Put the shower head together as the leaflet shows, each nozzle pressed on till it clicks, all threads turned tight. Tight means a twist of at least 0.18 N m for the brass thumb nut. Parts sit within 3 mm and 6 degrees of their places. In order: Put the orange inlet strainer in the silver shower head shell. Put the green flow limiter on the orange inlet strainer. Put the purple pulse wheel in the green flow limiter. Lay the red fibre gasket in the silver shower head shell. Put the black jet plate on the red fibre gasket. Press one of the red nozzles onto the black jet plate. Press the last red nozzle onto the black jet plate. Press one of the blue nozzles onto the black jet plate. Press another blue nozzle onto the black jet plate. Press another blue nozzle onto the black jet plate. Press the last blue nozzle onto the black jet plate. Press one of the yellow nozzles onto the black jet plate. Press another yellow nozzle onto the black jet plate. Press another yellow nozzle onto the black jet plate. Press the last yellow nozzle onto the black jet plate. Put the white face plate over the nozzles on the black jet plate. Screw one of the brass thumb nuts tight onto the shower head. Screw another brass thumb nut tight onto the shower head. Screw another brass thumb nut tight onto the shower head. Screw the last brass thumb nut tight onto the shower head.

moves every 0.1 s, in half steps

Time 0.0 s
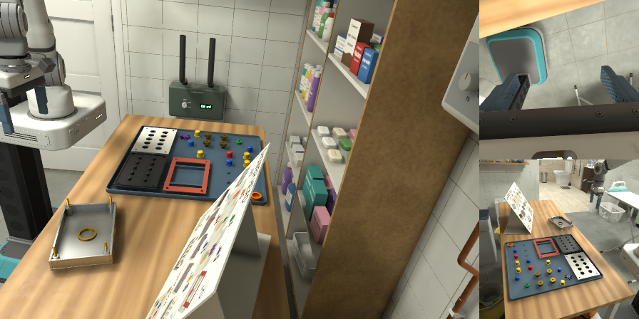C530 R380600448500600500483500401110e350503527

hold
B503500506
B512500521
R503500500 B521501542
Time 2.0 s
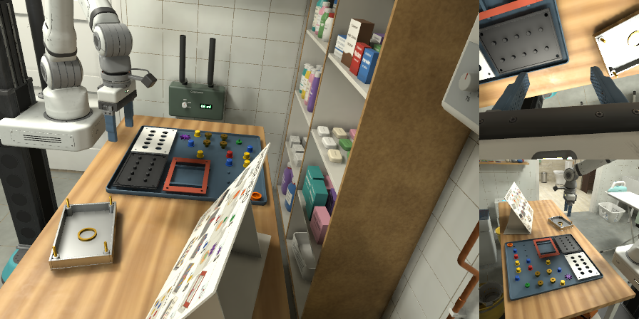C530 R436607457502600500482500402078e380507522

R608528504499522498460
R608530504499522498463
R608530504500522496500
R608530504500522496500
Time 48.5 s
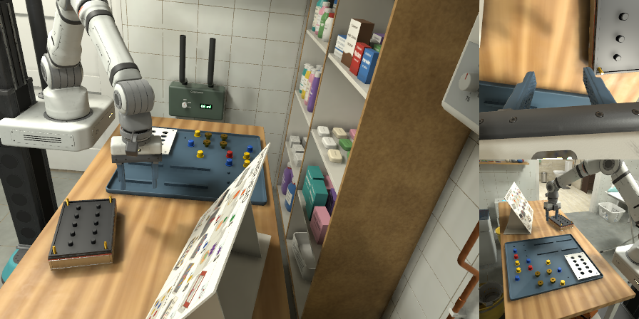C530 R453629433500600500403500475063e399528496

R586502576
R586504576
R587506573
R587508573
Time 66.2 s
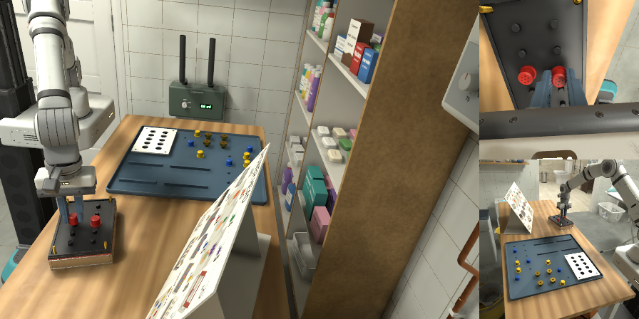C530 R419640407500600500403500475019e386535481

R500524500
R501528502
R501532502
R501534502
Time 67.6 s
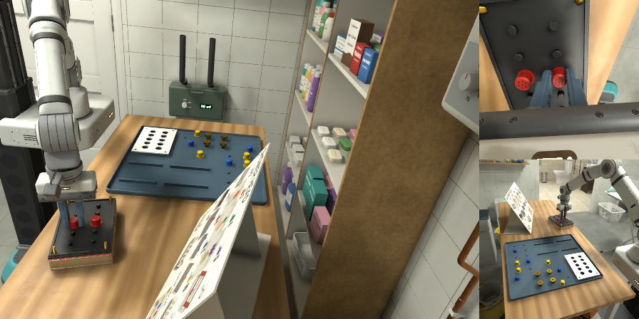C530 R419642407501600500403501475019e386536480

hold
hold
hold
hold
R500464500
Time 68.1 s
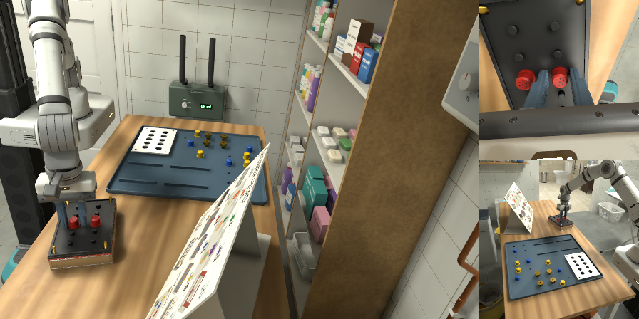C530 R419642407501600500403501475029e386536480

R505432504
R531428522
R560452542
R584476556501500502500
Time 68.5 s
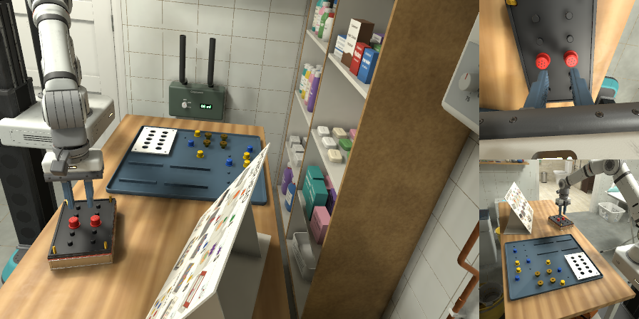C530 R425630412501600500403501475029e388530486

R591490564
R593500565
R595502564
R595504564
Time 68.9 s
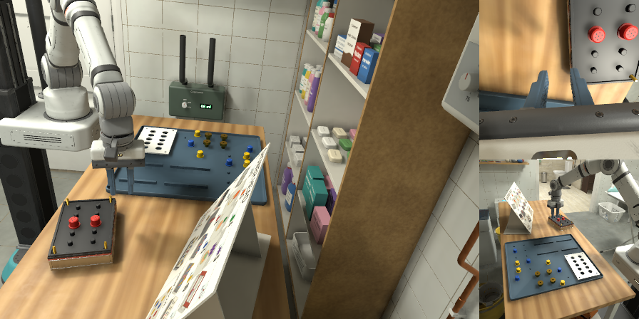C530 R445629425500600500403500475029e397529493

R593506565
R593506565
R593508565
R593510565
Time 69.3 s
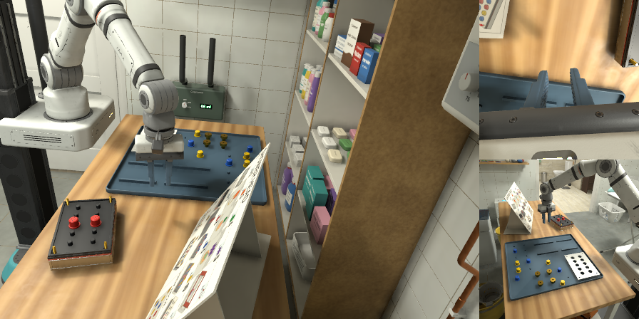C530 R465630439500600500403500475029e406531499

R593510565
R593510565
R592510563
R592512563
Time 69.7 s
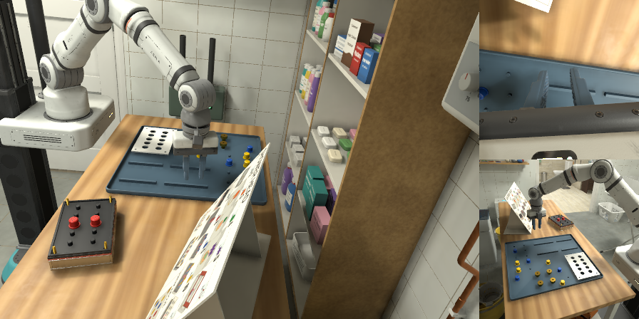C530 R484633452500600500403500475029e417536504

R593514565
R593514565
R592514563
R592516561
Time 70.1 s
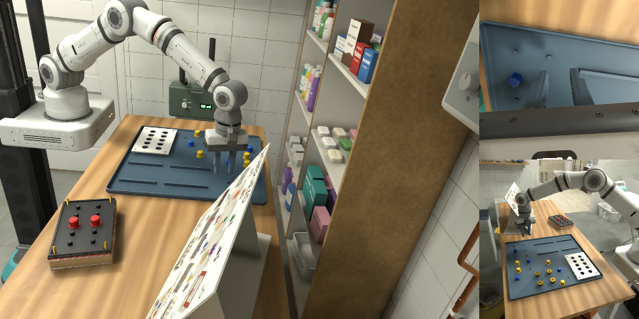C530 R504635466500600500403500475029e428545509

R589520560
R575522552
R557522541
R531514522
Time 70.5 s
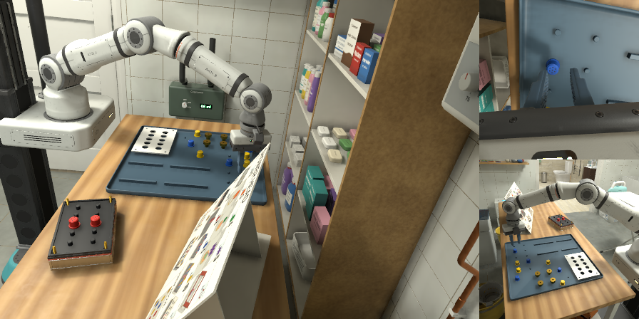C530 R520640477500600500403500475029e438557514

R511504508
R500498500
hold
R500504500498500501500
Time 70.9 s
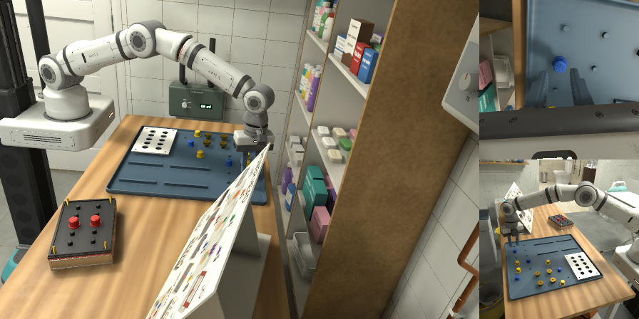C530 R521640478500600500403500475029e439558514

R500524500
R498544501
R497546499
R497534499
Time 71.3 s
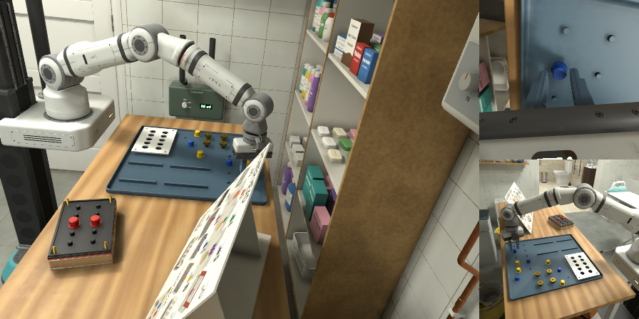C530 R521648478500600500403500475029e440561514

R498522501
R500514500
R500506500
hold
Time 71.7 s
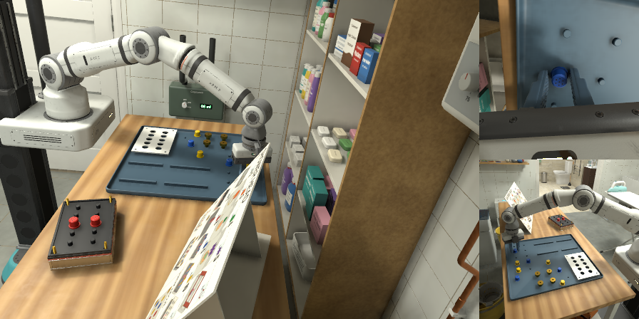C530 R521651478500600500403500475029e441562513

hold
hold
R500500500500500500481
hold
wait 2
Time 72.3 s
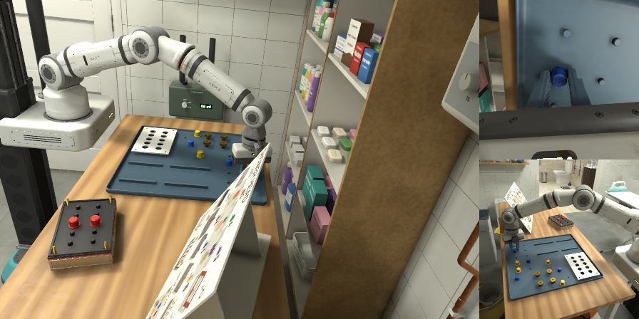C530 R521651478500600500403500475020e441562513

hold
hold
hold
hold
R500466500
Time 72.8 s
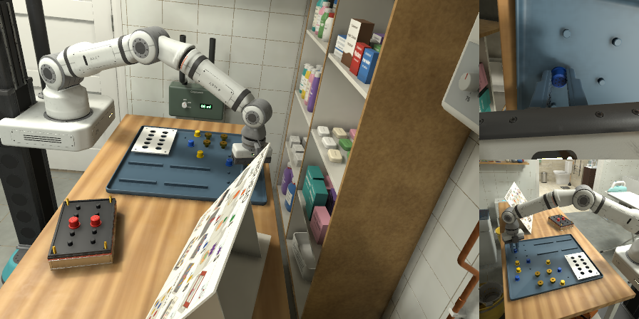C530 R521651478500600500403500475019e441562513

R494434497
R464430477
R430450457
R412466441
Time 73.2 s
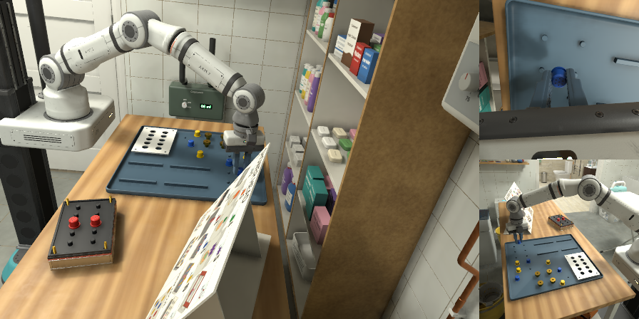C530 R512638472500600500403500475019e435551512

R408474442
R408482442
R407486440
R407486440
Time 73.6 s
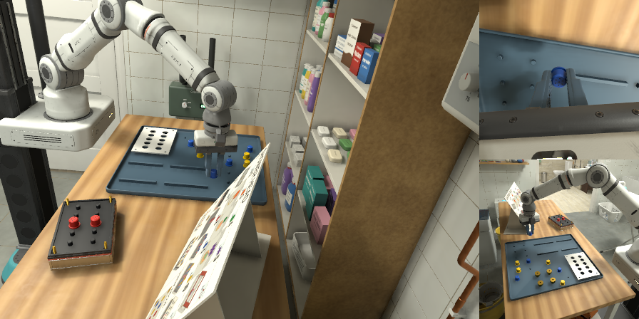C530 R492635459500600500403500475019e423540507

R407486440
R407488440
R407490440
R407492440
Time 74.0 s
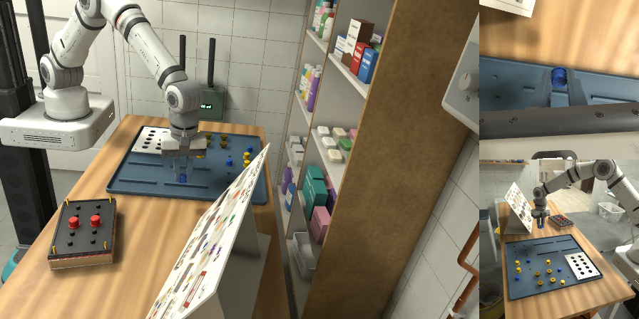C530 R473632447500600500403500475019e412532502

R407492440
R407494440
R407494440
R408496442
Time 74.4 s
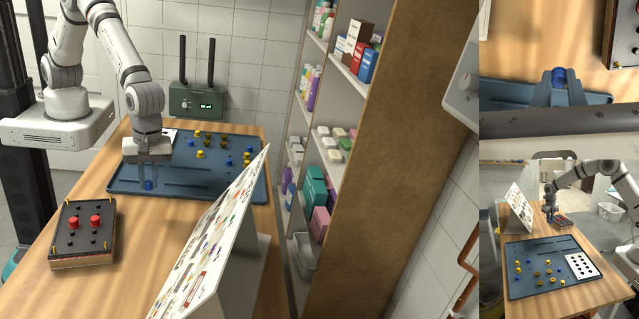C530 R453631434500600500403500475019e402529497

R408496442
R408498442
R410502442
R424508451
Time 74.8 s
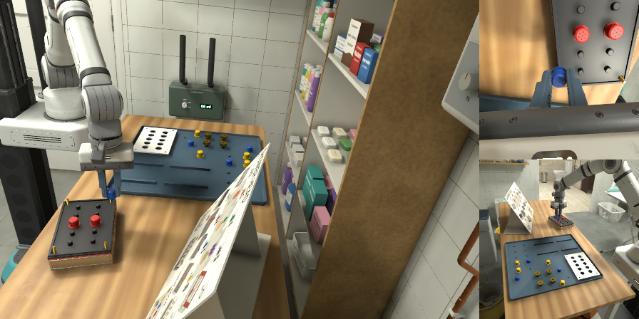C530 R434631422500600500403500475019e393528492

R442512462
R468508479
R489502492
R500498500
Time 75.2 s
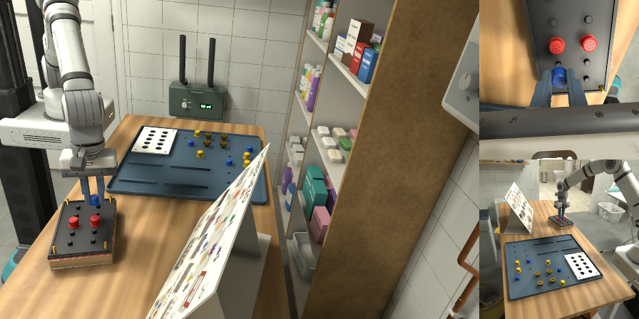C530 R428633418500600500403500475019e389529489

hold
R500502500
R500514500
R502526499
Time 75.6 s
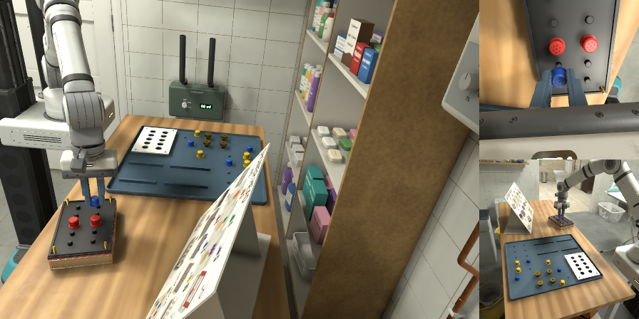C530 R428635418500600500403500475019e389529489

R502530499
R501526502
R500522500
R500520500
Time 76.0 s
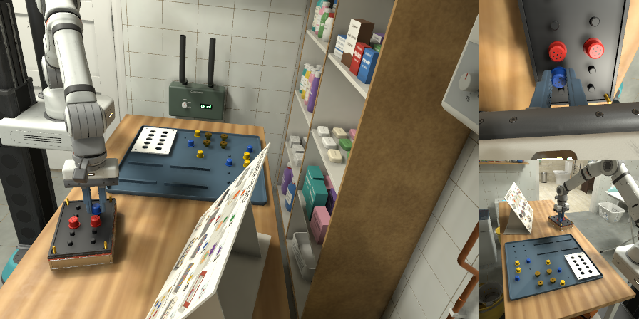C530 R428640417500600500403500475019e391531487

R500522500
R498528501
R500534500
R500534500
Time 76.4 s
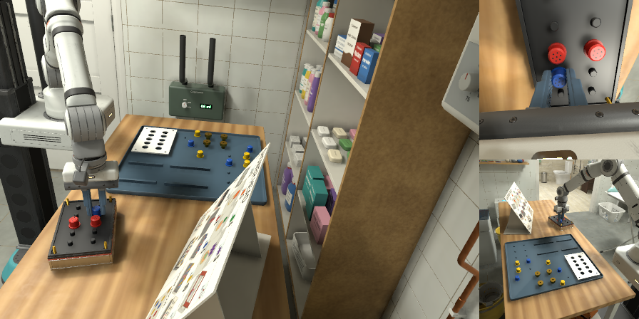C530 R428641417500600499403500475019e391532486

R500534500
R498530501
R500512500
R500502500
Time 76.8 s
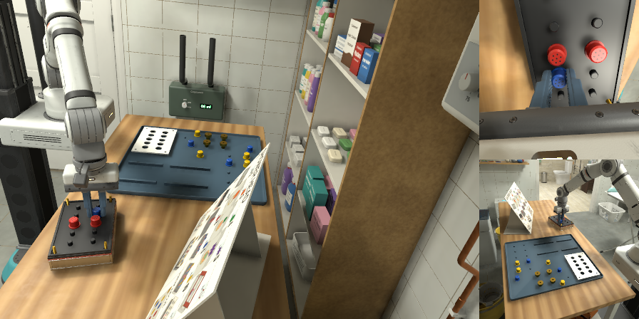C530 R428642417500600499403500475019e391533486

R500498500
hold
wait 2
R498500501500500500510
hold
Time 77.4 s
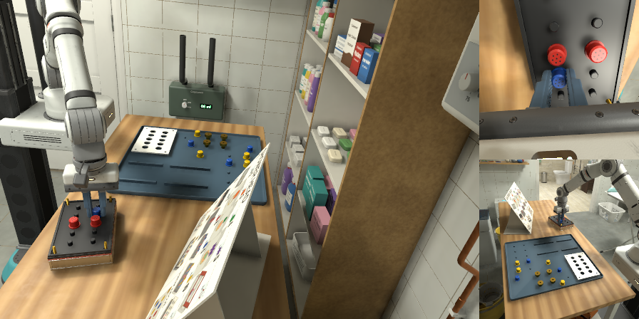C530 R428642417500600499403500475019e391532486

hold
hold
hold
hold
R499466503
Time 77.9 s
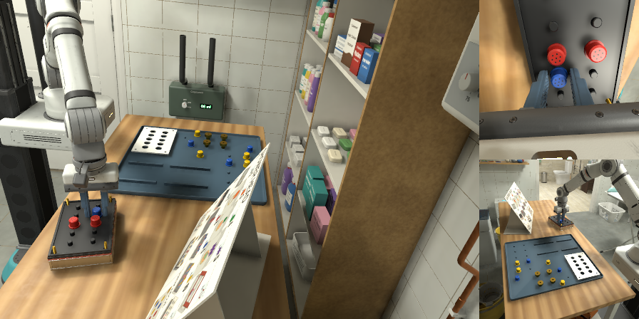C530 R428642418500600500403500475029e391532486

R501436511
R517432539
R535452567
R553472583
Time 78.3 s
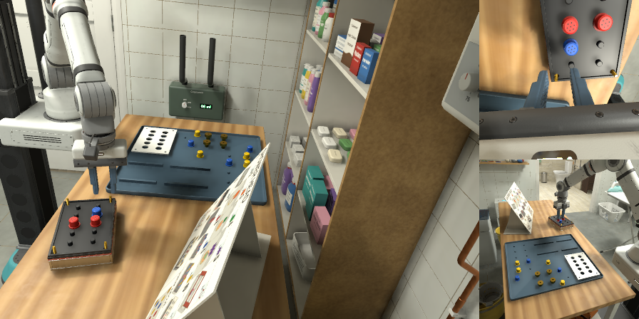C530 R433630427500600499403500475029e390525494

R560484586
R564494586
R568498584
R569504583
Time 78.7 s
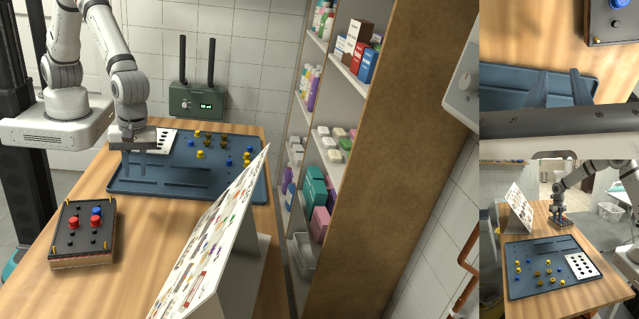C530 R447629445500600499403500475029e395520504

R569504583
R571506582
R571508582
R572510579
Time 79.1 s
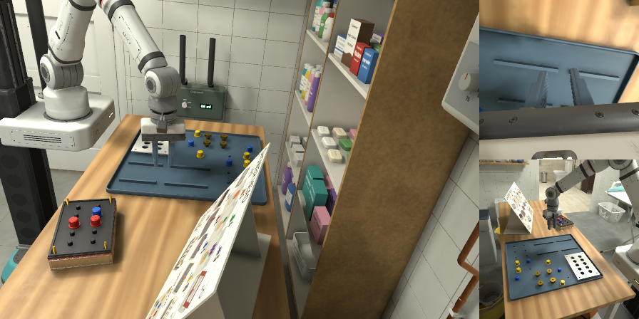C530 R462630463500600499403500475029e401520512

R572510579
R572512579
R572512579
R574514578
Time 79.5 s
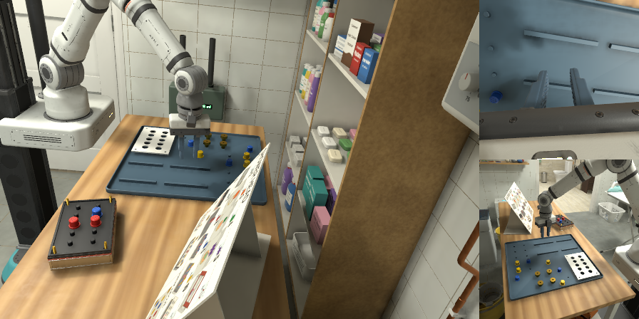C530 R477633479500600499403499475029e409522518

R575514577
R576516574
R575518573
R576520570
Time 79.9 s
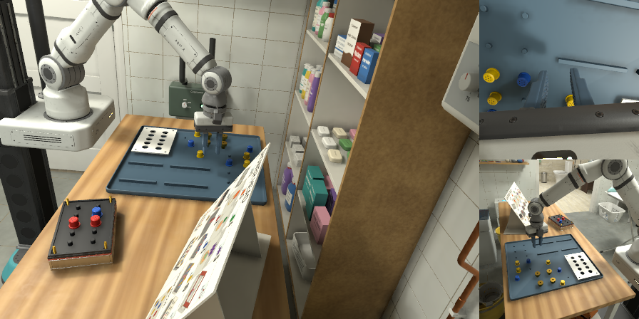C530 R493636495500600499403499475029e419527524

R574520566
R566520552
R555520536
R533512518
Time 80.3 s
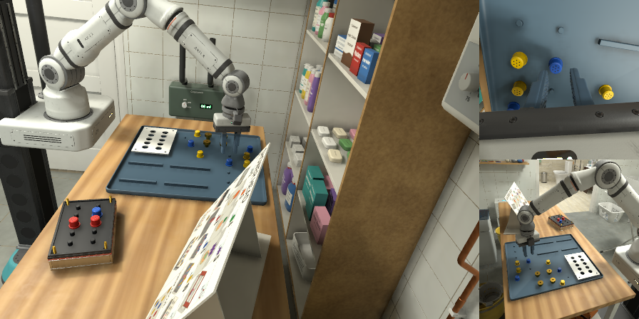C530 R506641505500600499403499475029e428534529

R512504505
hold
hold
hold
hold
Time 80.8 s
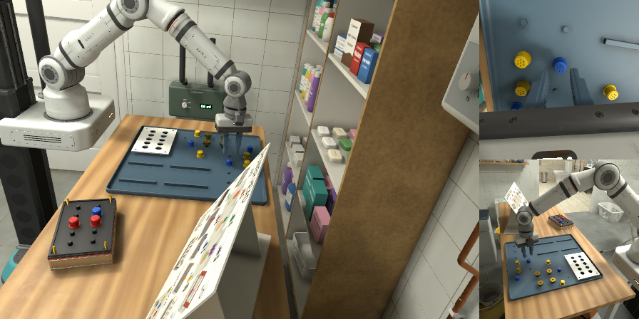C530 R506641505500600500403500475029e429535529

R498522501
R497544502
R498548501
R500536500
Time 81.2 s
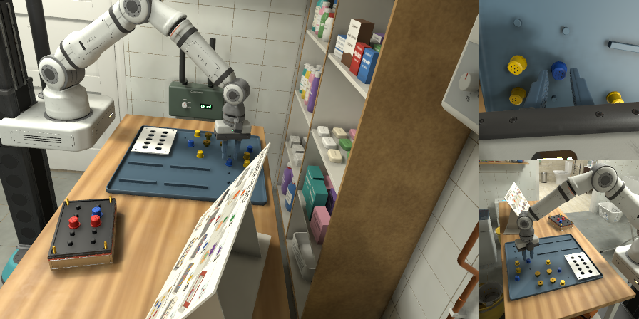C530 R506648506500600500403500475029e431538528

R500522500
R500514500
hold
hold
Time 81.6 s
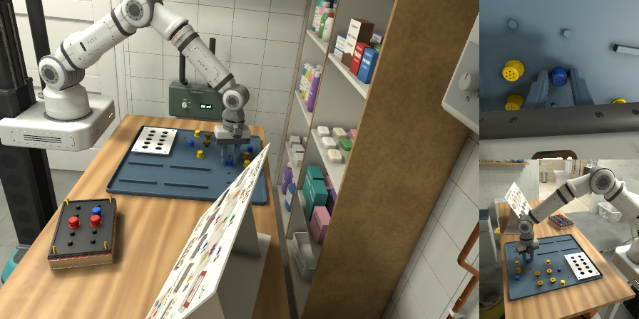C530 R506651506500600500403500475029e433540528

hold
hold
R500500500500500500481
hold
hold
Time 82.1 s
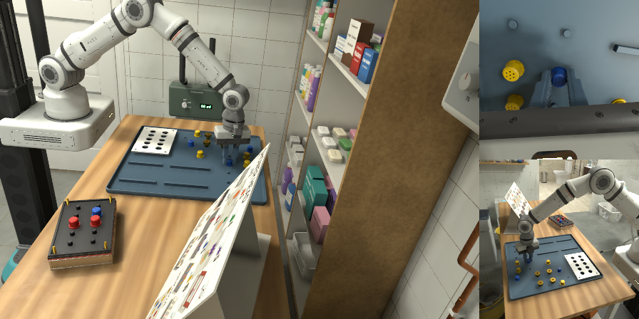C530 R506651506500600500403500475019e433540528

hold
hold
hold
R498466501
R494436494
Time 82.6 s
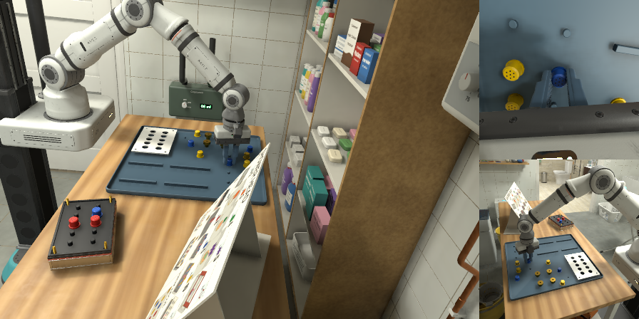C530 R506649506500600500403500475019e432539528

R476432465
R456454433
R445470414
R438478411
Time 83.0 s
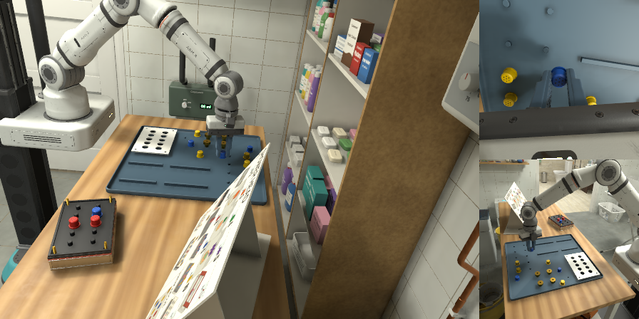C530 R499638494500600500403500475019e424532524

R438484411
R440486410
R440488410
R440488410
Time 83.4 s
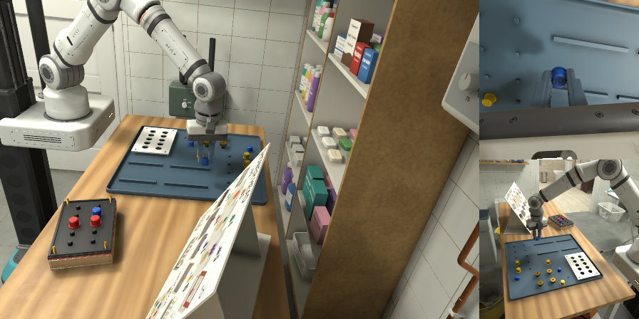C530 R486635475500600500403500475019e417529515

R440488410
R440490410
R440492410
R440492410
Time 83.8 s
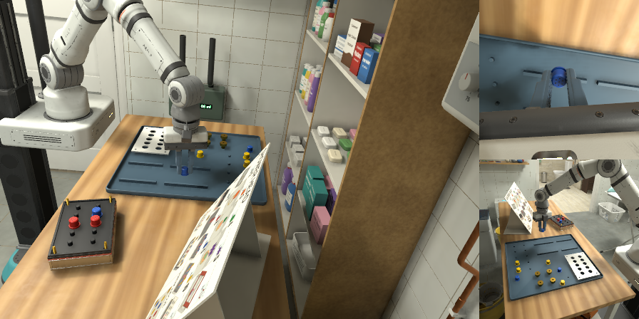C530 R473633456500600500403500475019e410528507

R439494408
R439494408
R438494411
R440494410
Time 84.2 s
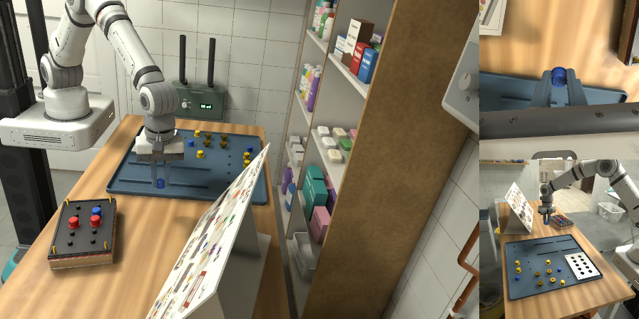C530 R460632436500600500403500475019e404531497

R440496410
R440498410
R440498410
R440498410
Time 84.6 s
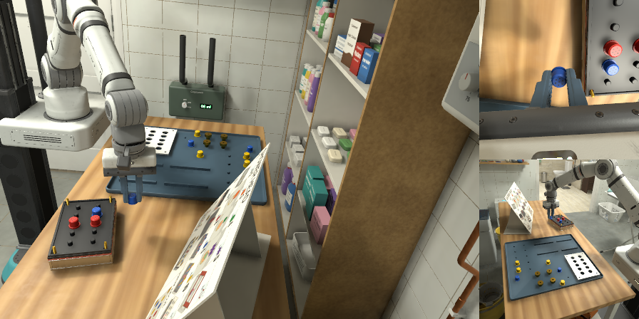C530 R448631417500600500403500475019e399536487

R440500410
R443502415
R452508426
R462510444
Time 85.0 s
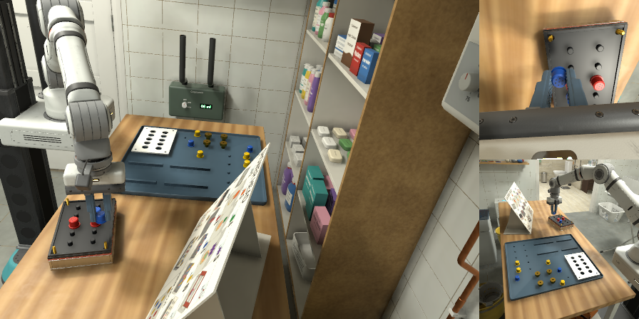C530 R436632399500600500403500475019e395544477

R480508468
hold
hold
hold
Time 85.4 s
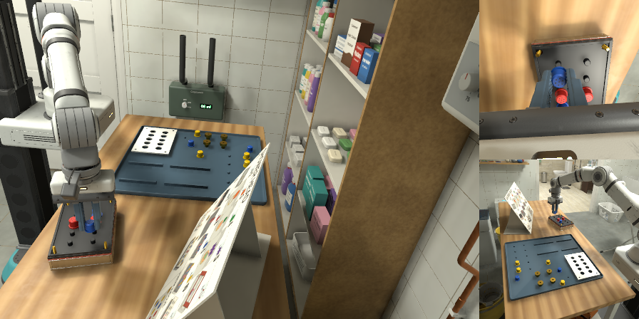C530 R434633395500600500403500475019e394547475

R502514499
R502528499
R502532499
R500526500
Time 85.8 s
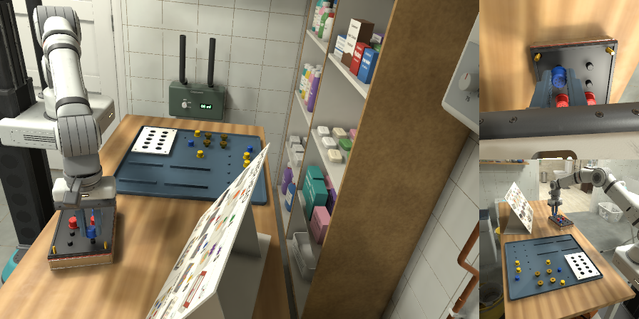C530 R434637395500600500403500475019e394549474

R500520500
R500518500
R500522500
R501528502
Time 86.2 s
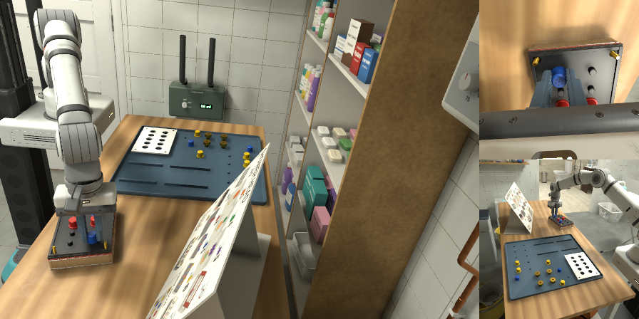C530 R434641395500600499403500475019e395550473

R501532502
R501532502
R501526502
R501524502
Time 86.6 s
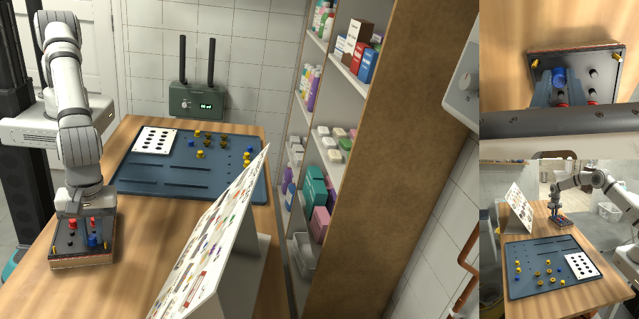C530 R434642395500600499403500475019e395551473

R501514502
R501502502
R501500502
hold
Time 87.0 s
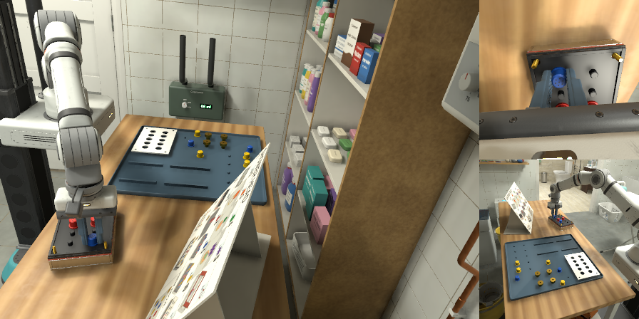C530 R434642395500600499403500475019e395551473

hold
R498500501500502500510
hold
hold
hold
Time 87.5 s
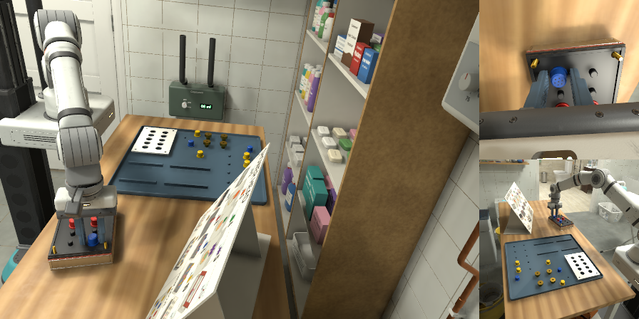C530 R434642395500600499403500476029e395550473

hold
hold
R497470511
R496442525
R499432556
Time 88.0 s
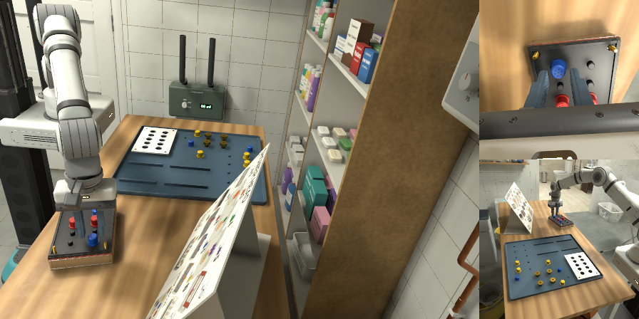C530 R433636397500600499403500476029e394546476

R505448582
R512464599
R516476603
R520486606
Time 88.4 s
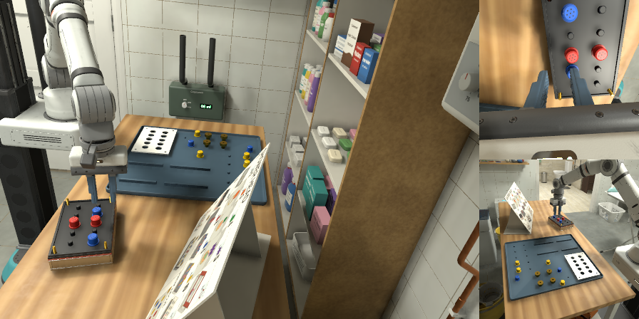C530 R435628417500600499403500476029e392530489

R523492606
R523496606
R525498605502498499500
R525500605
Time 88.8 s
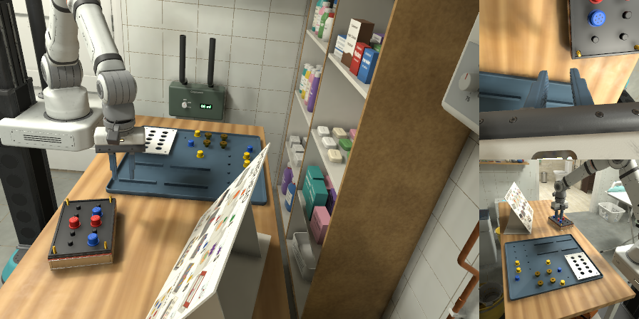C530 R440627439500600499403500476029e392520503

R526502604
R526504604
R528506603
R528508603
